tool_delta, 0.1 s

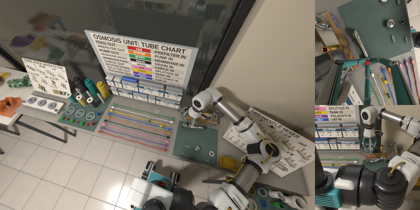R 231 860 362, 0 100 -1, -92 -1 -40, 13, tips 0 -13 199, 10 7 200, -11 7 200. Base. Camera 974, 0 86 51, 100 0 0

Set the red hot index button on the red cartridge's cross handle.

R445466478501500493487t500509498i490494496m510494496 B500500500
